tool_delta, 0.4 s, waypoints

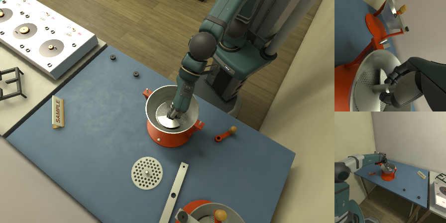R 40 592 286, -32 95 6, -18 0 -98, 19, tips 16 30 124, 22 64 125, 4 62 126. Camera 741, 3 90 43, 100 -3 0

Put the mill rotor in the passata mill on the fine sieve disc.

R500500500500500500507t500495500i500505500m500504500
